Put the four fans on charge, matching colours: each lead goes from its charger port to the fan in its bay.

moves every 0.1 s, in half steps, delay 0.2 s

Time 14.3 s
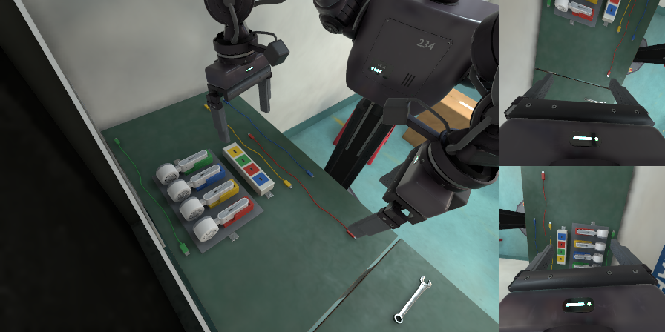C552 R502585346517597485434500425110e527521425 L552585302483597515566500575110e634521332

B501444465
B500447467
R504500500 B500452470
B501459475
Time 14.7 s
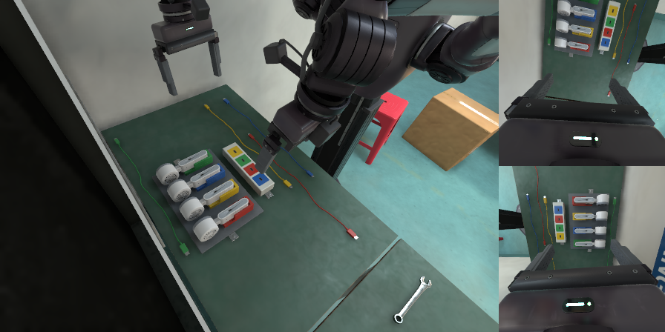C552 R475585377515597483426500433110e508521452 L520585328485597517574500567110e605521348

B501468480
B500478487
B500489494
hold
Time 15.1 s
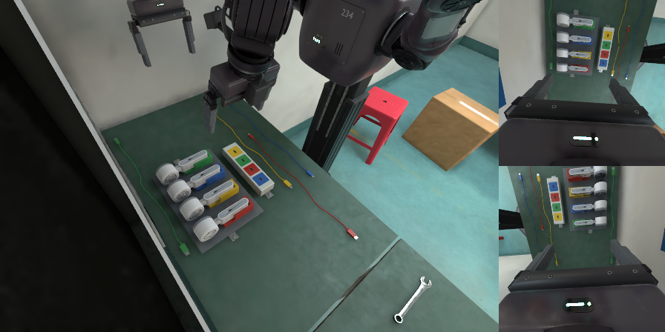C552 R457585400515597482421500439110e495521474 L499585348487598517579500562110e584521363

hold
hold
hold
hold
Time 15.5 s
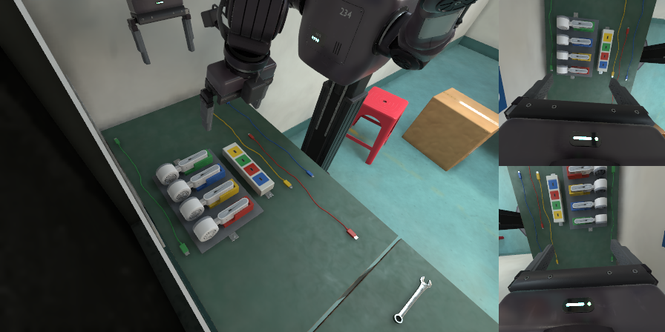C552 R458585400514597482421500439110e494521477 L499585348486597518579500562110e582521365

hold
hold
hold
hold
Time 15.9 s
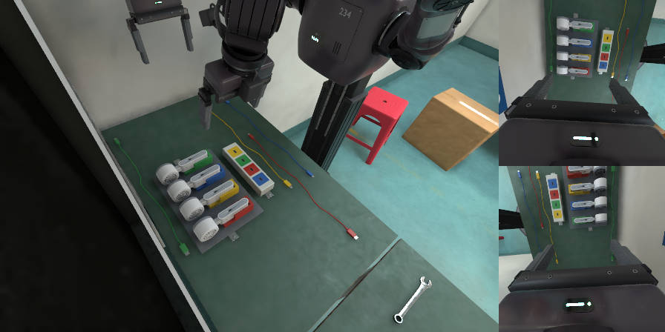C552 R457585401514597482421500439110e494521477 L498585349486597518579500561110e581521365

R517510496498500499460
R534524493495500496460
R558544486492500492460
R581558479489500491500
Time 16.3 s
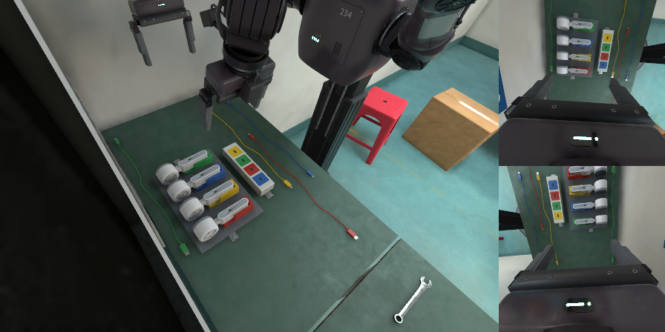C552 R459586400515597481421500439110e493522478 L498585348486597518579500562110e581521365

R597566473487498490500
R602570471485498489460
R605574470485500489460e467556516
R603574469485500489462e473552506
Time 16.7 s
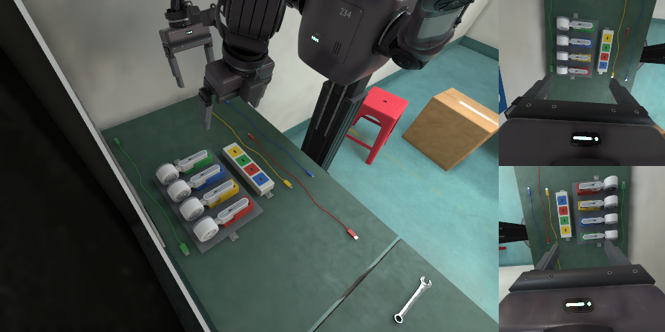C552 R477600395521594474421501438079e484530487 L498585349486597518579500562110e581521365

R605572470486498487500
R605572470486498487500
R603574469485500489500
R603574469483500488500
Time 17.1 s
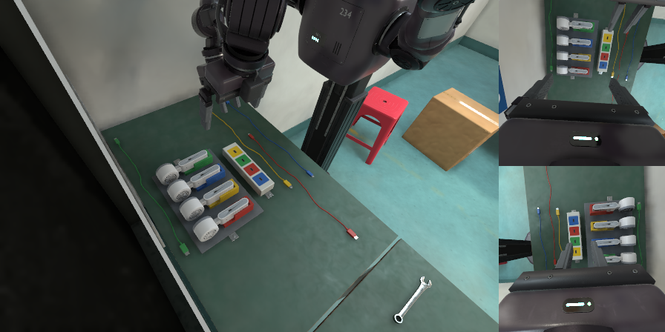C552 R500616388529589464422501438034e478542489 L498585349486597518579500562110e581521365

R602576471485498489500e491560466
R602576471485498489500e497560457
R601576470485500489500e504564451
R595576472485500489500e507572453
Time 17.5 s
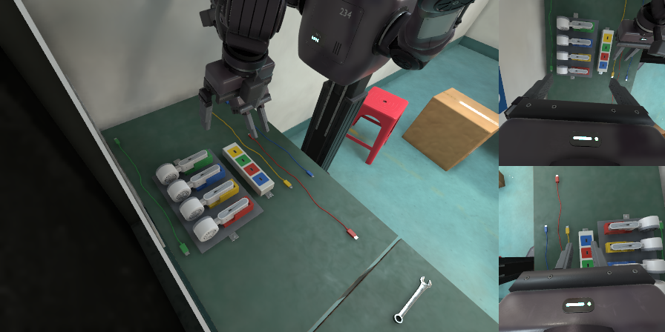C552 R522632381537581455422500437034e475555484 L498585349486597518579500562110e581521365

R582580477485498489500e510576458
R565582481485498489500
R549584489488498493500
R536580492492500494500
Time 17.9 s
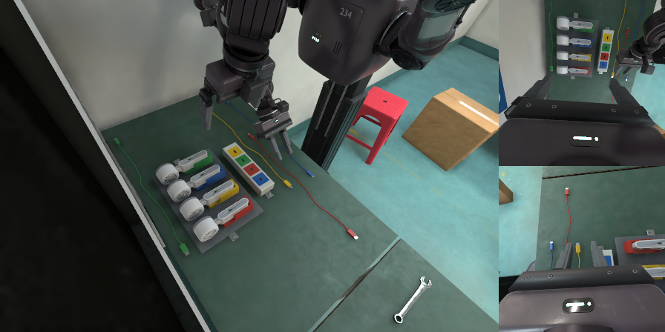C552 R542649375544572447422501437034e476570474 L498585348486597518579500562110e581521365

R522562494495500498500
R513540499e510524487
R506516501
hold
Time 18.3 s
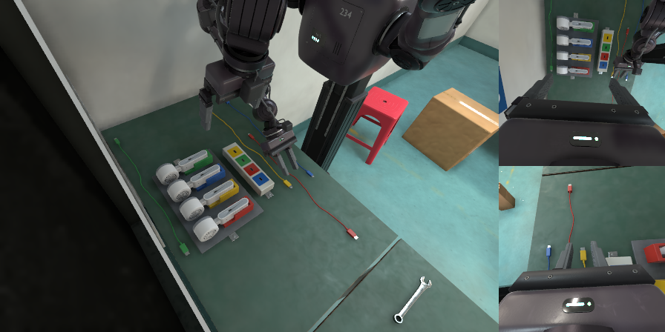C552 R548664373547567443422500437034e479584471 L498585348486597518579500562110e581521365

R499500502498500499500
hold
R501500503500500500500
R501500503
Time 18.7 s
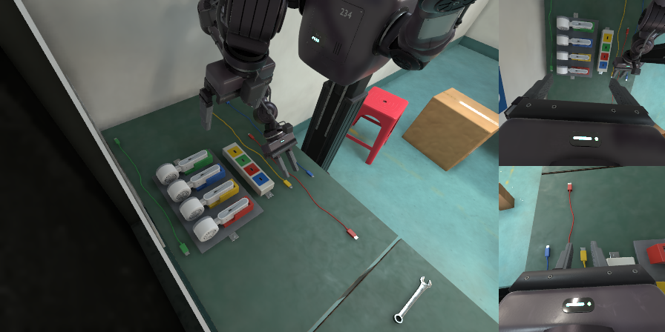C552 R549666373547567442422500437034e479585470 L498585348486597518579500562110e581521365

R501508503
R498522505500498500500
R497538507
R495550507500498500500
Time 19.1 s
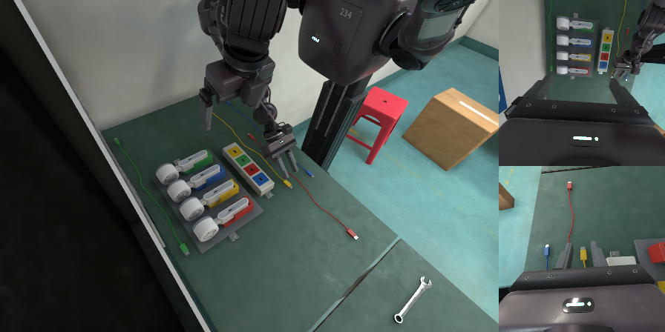C552 R549667373547567443423500437034e479586470 L498585348486597518579500562110e581521365

R498550505
R501542503e511518490
R502526501
R501514503
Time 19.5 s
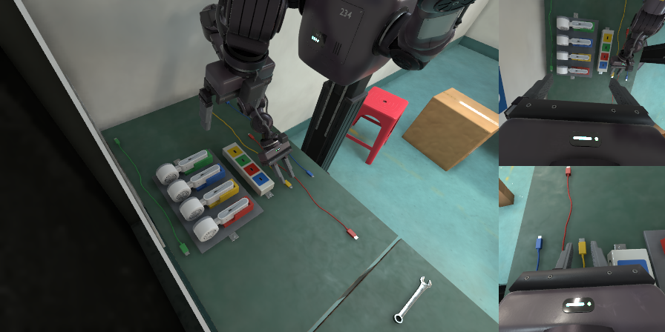C552 R548678374548567443424501436034e481592470 L498585348486597518579500562110e581521365

hold
hold
hold
hold
R499498502
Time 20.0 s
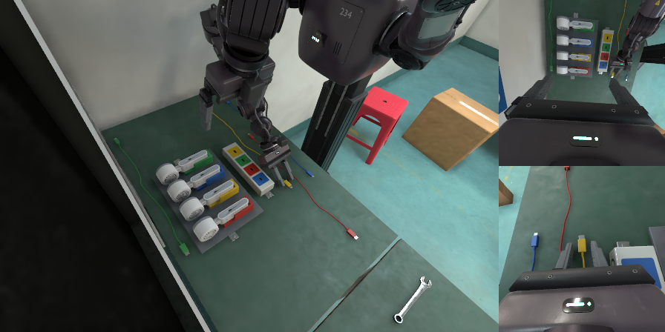C552 R548681374548567443424500436034e482593468 L498585349486597518579500562110e581521365

R497498501
hold
hold
hold
R501498503500500500466
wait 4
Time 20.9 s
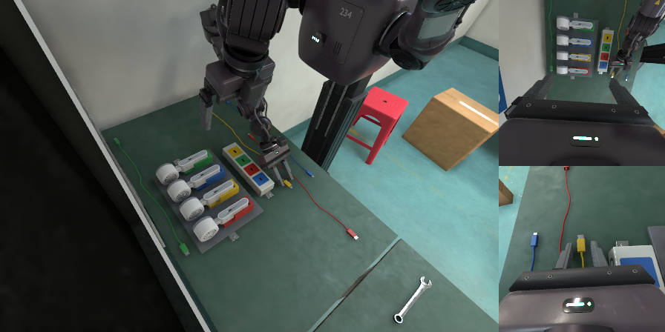C552 R548680374548567443424500436034e482593469 L498585349486597518579500562110e581521365

hold
hold
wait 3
R502486501
R501470503499498502500
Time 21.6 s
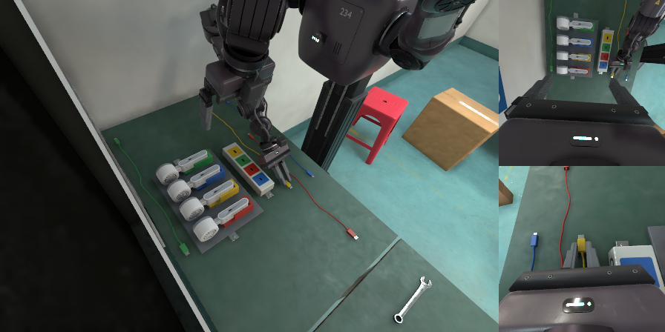C552 R548680374548567443424500436015e482593469 L498585348486597518579500562110e581521365

R497450501497496512500
R494436504491492525500
R484434511487484545500e490426489
R468442519485474563500e495410482
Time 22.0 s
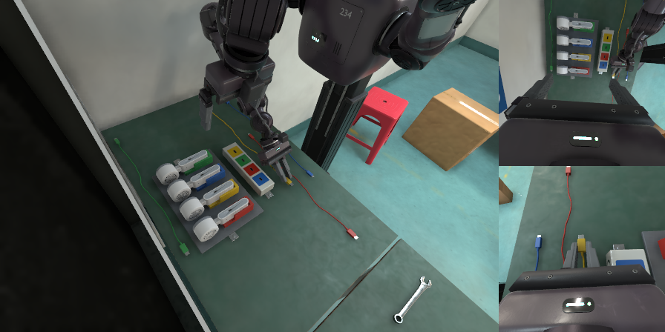C552 R547674374546568443424497435015e481589469 L498585348486597518579500562110e581521365

R453456527487468575500e501404478
R443466536490466578500e509410480
R435470539496464579500e518408479
R434472541504462580500
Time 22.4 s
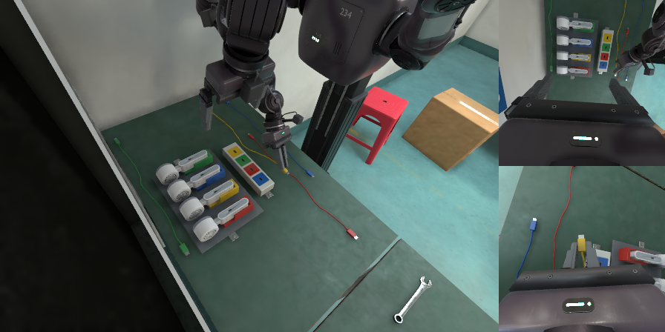C552 R540662377524578442447460425015e479570467 L498585349486597518579500562110e581521365

R434470541510462581500
R436470542516462579500
R435470544523462578500
R435474544528462576500e565442452
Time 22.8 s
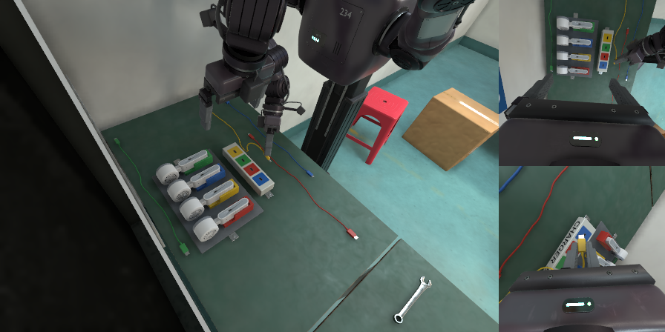C552 R526655386491583445502444417015e485551461 L498585349486597518579500562110e581521365

R438492543533466569500e567462446
R441510540533472560500e556492446
R447528536525480544500e517530466
R458540532516488524500e478554490
